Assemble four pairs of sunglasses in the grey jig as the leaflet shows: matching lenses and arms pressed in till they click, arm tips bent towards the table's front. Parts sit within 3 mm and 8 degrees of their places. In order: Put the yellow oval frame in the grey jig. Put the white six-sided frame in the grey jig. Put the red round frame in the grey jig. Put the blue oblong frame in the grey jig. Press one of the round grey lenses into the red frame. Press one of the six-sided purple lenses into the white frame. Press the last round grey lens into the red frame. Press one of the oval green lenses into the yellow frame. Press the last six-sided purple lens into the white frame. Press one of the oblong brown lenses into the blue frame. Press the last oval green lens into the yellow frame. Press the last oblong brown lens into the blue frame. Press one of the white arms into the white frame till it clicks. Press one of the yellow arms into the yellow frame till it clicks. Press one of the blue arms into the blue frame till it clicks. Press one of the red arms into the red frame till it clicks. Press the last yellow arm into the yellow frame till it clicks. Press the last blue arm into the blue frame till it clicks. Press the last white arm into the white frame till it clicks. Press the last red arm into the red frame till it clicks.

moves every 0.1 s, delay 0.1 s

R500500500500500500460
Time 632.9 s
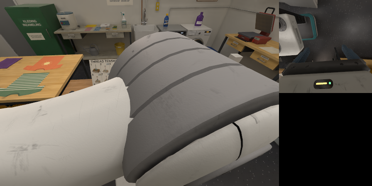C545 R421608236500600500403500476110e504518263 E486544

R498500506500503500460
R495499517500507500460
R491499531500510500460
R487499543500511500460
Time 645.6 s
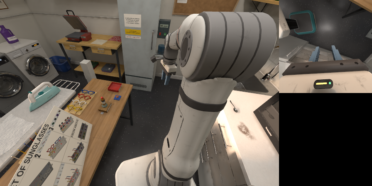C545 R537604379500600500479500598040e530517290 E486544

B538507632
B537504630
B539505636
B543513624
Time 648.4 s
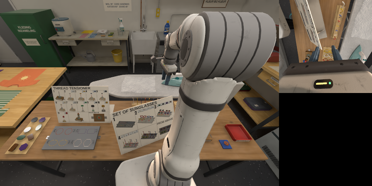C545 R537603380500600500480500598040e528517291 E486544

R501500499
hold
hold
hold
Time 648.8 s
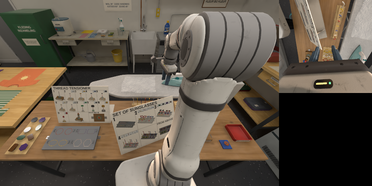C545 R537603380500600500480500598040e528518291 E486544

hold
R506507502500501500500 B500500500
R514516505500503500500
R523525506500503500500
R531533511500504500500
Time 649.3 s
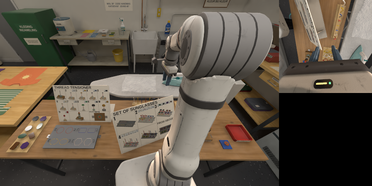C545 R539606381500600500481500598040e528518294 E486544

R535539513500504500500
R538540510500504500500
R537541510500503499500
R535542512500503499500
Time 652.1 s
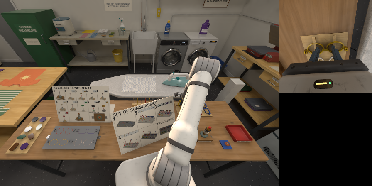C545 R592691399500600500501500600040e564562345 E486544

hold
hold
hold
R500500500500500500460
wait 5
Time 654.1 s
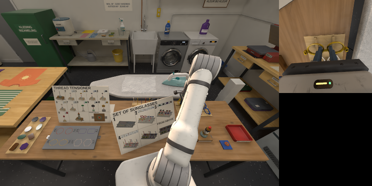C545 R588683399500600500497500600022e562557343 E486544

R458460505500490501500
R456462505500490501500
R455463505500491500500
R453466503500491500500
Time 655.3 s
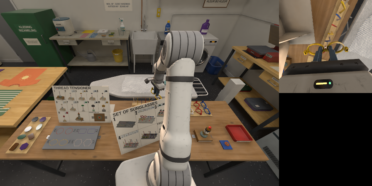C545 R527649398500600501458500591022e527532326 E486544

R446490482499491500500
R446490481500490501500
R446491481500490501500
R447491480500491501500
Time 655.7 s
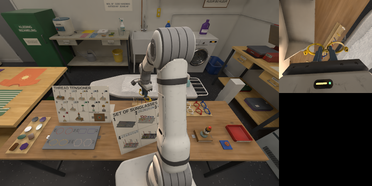C545 R505645390500600500445500584022e518529320 E486544

R447491481500491500500
R446490480500491500500
R446491480499491501500
R447492480499490501500
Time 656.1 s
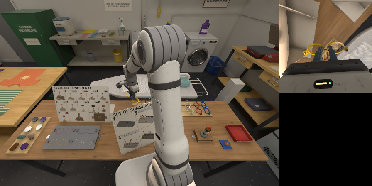C545 R482641382501600500435500576022e510527314 E486544

R447494480500490501500
R447497479500491500500
R447502477500491500500
R447507477500491501500
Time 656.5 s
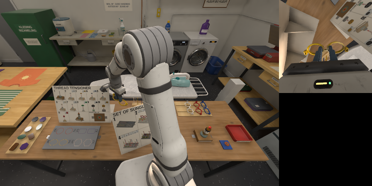C545 R460639374501600500425501566022e501527310 E486544

R448511477500491501500
R449514477499490501500
R450517477499490500500
R451519477500491500500
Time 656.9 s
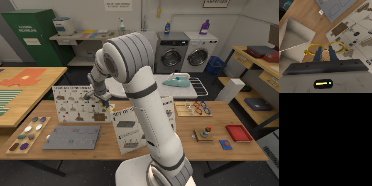C545 R438644364500600500417500555022e491530309 E486544

R452521477500491501500
R452522476500491501500
R453523476500491501500
R453523476500490501500
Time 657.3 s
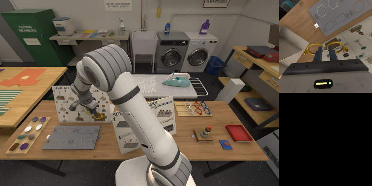C545 R418653354501600500410501544022e477537309 E486544

R453523477500490501500
R452522477500491500500
R452523477500491500500
R453523476500491501500
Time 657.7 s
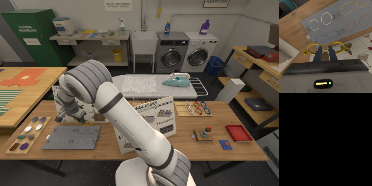C545 R398662344501600500405501531022e463546308 E486544

R453523476500491501500
R453522476500490501500
R452523477500490501500
R452523477500491501500
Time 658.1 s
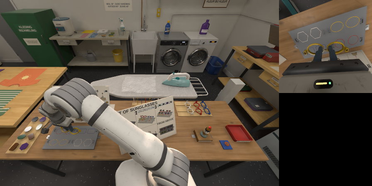C545 R378672335501600500402501518022e450559304 E486544

R454523477500491500500
R458521479500490500500
R465519482499491501500
R477518489499495501500
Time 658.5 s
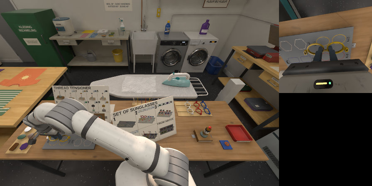C545 R360681326501600500400501504022e438576300 E486544

R489516495500498501500
R496510499
hold
hold
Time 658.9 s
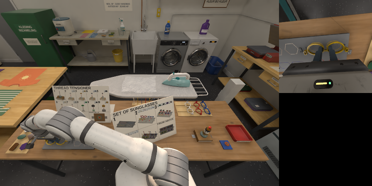C545 R355687323500600500400500501022e434586299 E486544

hold
R502506501
R502511502
R502512502
R501508501
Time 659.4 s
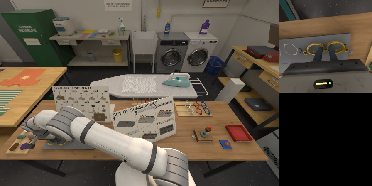C545 R356689324500600500400500501022e434587299 E486544

R501505500
R500503500
R500502500
R500501500
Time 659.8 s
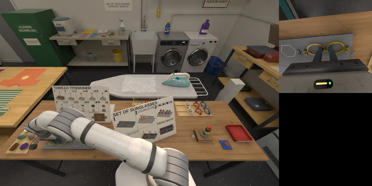C545 R356692324500600500400500501022e433588299 E486544

hold
hold
R500500500500500500522
hold
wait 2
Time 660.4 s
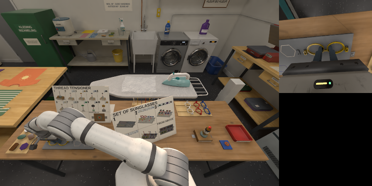C545 R356692324500600500400500501023e433588299 E486544

hold
R500500500
R500496500
R500488500
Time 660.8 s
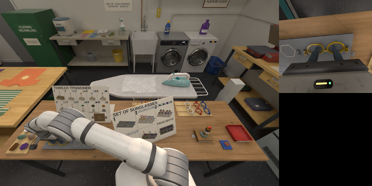C545 R356692324500600500400500501044e433588299 E486544

R508478503500502500500
R522471510500505500500
R536472517500508500500
R545478521500509500500
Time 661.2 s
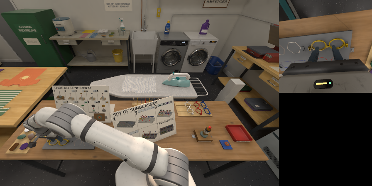C545 R360684326500600500400500504044e437580300 E486544

R549485522500509500500
R551488524500509499500
R552489524500509499500
R551490524500509499500
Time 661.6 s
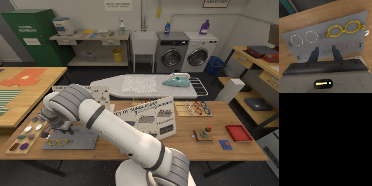C545 R379677335500600500402499517044e447563305 E486544

R551490524500509500500
R551490524500509500500
R552490524500509499500
R552491524500509499500
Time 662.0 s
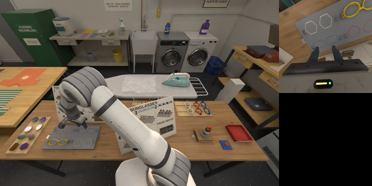C545 R401673345499600500405499530044e459551310 E486544

R551491524500509499500
R551490523500509499500
R551490523500509500500
R551490524500509500500
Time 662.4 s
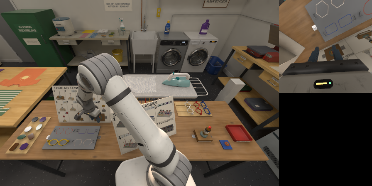C545 R422669355500600500409500542044e472543314 E486544

R551490524500509499500
R551491523500509499500
R552491522500509499500
R553490522500509500500
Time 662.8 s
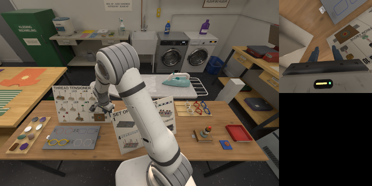C545 R444665364500600500416500554044e484537318 E486544

R553490521500508500500
R552491520500509499500
R552491520500509499500
R553491520501509499500
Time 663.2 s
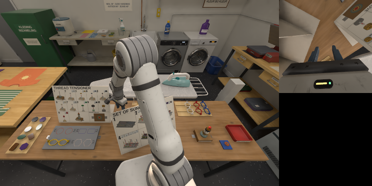C545 R465662373499600499423500564044e497533320 E486544

R554490519501509499500
R553490518500509499500
R553490519500509500500
R553491520500509500500
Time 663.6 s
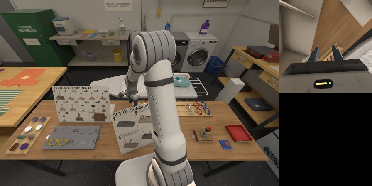C545 R488658381500600500432500573044e508531321 E486544

R553490519500509499500
R553491518500509499500
R553491519500509499500
R554491519500509500500
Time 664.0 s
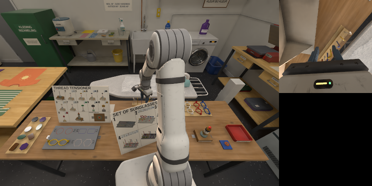C545 R510654389500600500442500582044e519530323 E486544

R554490518500509500500
R553490517501509499500
R553491516500509499500
R554491515500509499500
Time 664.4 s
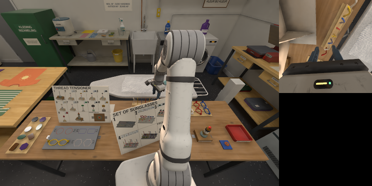C545 R532650396499600500454500589044e529532325 E486544

R555496513500509499500
R555503510500508499500
R553514507500509500500
R550524505500509500500
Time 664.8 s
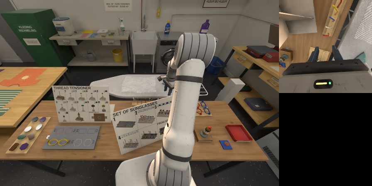C545 R555648402500600500465500594044e539535329 E486544

R548530502501509500500
R547532499501509499500
R547532496500509499500
R547532495500509499500
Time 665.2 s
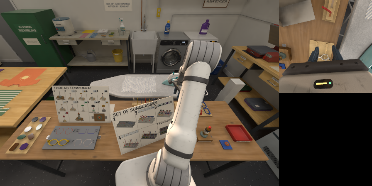C545 R576659402499600500478500598044e550543335 E486544

R547532495500509500500
R547532494500509500500
R544530494500509499500
R538527495501509499500
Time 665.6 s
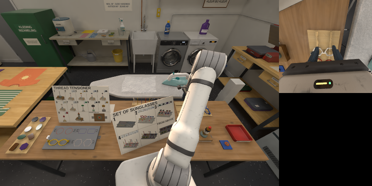C545 R595673400499600499491500600044e563553339 E486544

R528523496501507499500
R518519497
R508513499
R503506500500500500500
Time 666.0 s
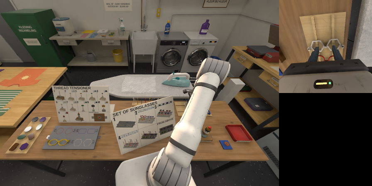C545 R608683398500600500500500600044e571561341 E486544

hold
hold
R499500500
hold
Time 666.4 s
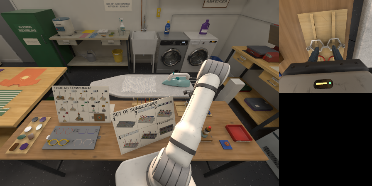C545 R609685398500600500500500600044e572562342 E486544

hold
hold
R499500500
hold
hold
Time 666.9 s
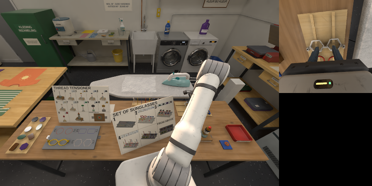C545 R608685399500600500500500600044e572562342 E486544

hold
R501507499
R501515499
R501518500
R500514500
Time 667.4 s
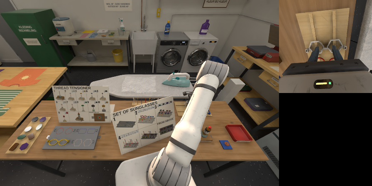C545 R609689398500600500500500600044e572564343 E486544

hold
hold
R500500500
hold
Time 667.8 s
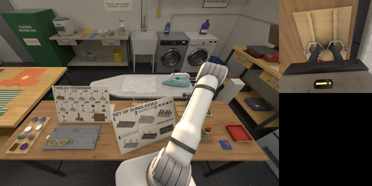C545 R608691398500600500500500600044e573566344 E486544

hold
hold
hold
R501499500
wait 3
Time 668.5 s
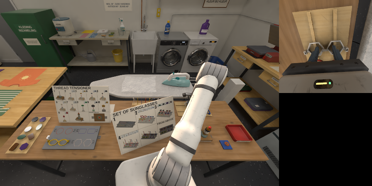C545 R609691398500600500500500600044e573567344 E486544

R500500500500500500460
R500500500500500500460
R500500500500500500460
R500500500500500500460
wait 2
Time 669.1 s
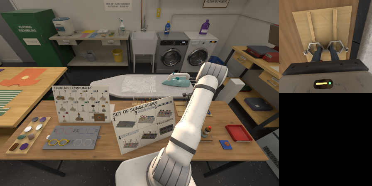C545 R609691398500600500500500600028e573567344 E486544

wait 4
R500491500
R498481499500499500500
R489466495500496500500
R480457490500493500500
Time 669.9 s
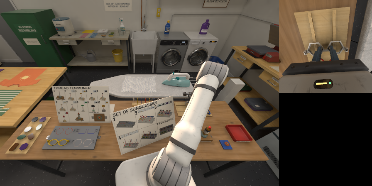C545 R608688398500600500500500600027e572564342 E486544

R473452488500491500500
R471453486499491500500
R470453486499491500500
R469453486499491501500
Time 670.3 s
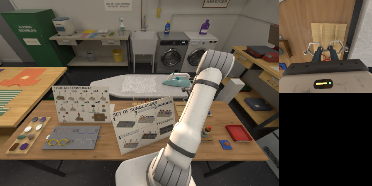C545 R599670394501600500488500599027e563548335 E486544

R469453486500491501500
R469454486500491501500
R469454486499491500500
R469454486499491500500
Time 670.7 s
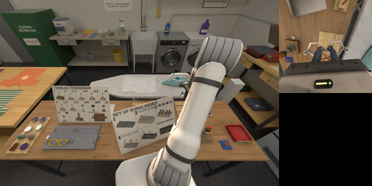C545 R586650388500600501476499597027e552534323 E486544

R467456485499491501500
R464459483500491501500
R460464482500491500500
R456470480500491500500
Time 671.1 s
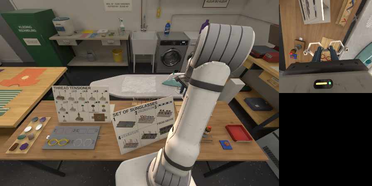C545 R572632382500600500463500593027e541524309 E486544

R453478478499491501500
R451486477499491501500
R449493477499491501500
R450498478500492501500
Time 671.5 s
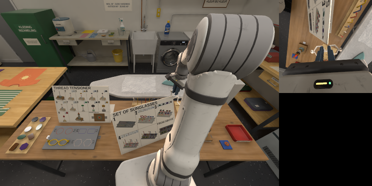C545 R553622373501600500451500587008e532518295 E486544

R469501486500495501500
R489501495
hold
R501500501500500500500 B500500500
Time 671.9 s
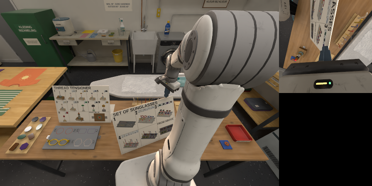C545 R540622367500600500445500583000e528517287 E486544

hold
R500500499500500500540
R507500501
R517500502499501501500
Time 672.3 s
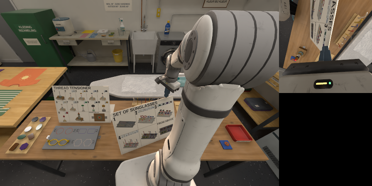C545 R540622367500600500445500583000e528517287 E486544

R531500503498502503500
R542501505497503504500
R548503507496503505500
R550506508496503507500
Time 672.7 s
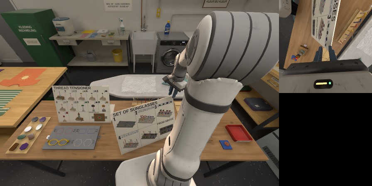C545 R551622368496600498447500585025e531518292 E486544

R549510509495502508500
R548513510494502510500
R542519512493501512500
R535525514492500514500
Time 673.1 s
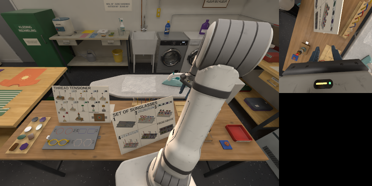C545 R571626372484598491450500586040e543523305 E486544

R524530515491499515500
R514533515490499515500
R505534514490498515500
R497535513491497516500
